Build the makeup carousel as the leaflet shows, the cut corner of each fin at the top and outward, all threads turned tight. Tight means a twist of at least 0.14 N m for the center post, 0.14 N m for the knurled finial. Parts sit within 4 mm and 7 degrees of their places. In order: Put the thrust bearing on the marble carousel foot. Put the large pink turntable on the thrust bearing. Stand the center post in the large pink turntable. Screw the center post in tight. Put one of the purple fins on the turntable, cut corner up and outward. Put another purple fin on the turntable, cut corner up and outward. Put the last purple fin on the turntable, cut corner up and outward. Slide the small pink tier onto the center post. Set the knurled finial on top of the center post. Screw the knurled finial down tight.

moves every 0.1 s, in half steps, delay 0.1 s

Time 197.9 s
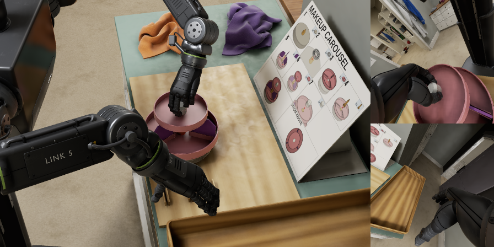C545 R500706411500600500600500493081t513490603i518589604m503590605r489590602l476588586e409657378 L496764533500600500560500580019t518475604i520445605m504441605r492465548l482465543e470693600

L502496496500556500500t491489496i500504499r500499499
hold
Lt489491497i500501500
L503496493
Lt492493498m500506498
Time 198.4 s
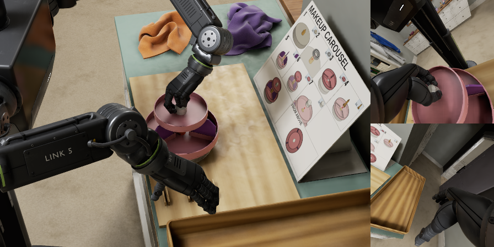C545 R500705412500600500600500493081t513490603i518589604m503590605r489590602l476588586e409657378 L496764533499600500584501555015t518473603i520448604m505442605r492464547l482465543e474693595

Lt496497499m500503499
Lt500501500i500500499m500499500
Lt499501500i500499500m500499500
Lt498502500i500498500m500498500
Lt497503500i500498500m500498500
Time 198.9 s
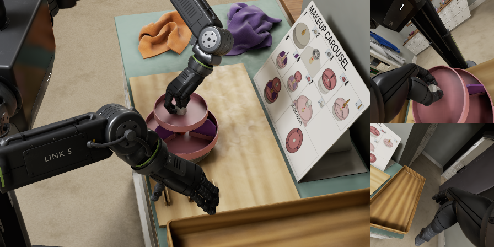C545 R500705411500600500600500493081t513490603i518589604m503590605r489590602l476588586e409657378 L496764533499600500584501555018t522474603i520447604m505441605r492464547l482465543e474693595

L501498497500496500500t496506500i500495500m500496500
L499500498502468499500t493510500i500490500m500494500r500501501l500500502e488492515
L499500498502430499500t491511501i500489501m500496501r500502505l500502504
L498498501502402499500t493508501i500493501r500501504l500501503
L497498502499392498500t496498501i500500501m500501501r500501507l501502505e443490563
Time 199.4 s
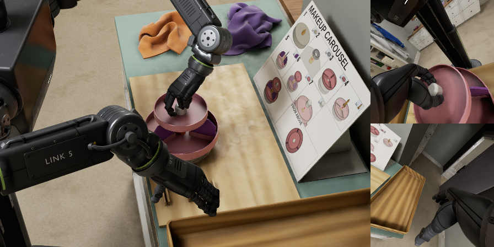C545 R500706410500600500600500493081t513490603i518589604m503590605r489590602l476588586e409658378 L497764532500600501562499579040t513487604i520434605m505435606r492466550l481466546e470692600

L498498504497416499500t499493500i500505500m500506500l501501504
L497498502497452499500
Lt501494500i500505500m500506500
Lt501495500i500505500m500506500
Li500505500m500501499
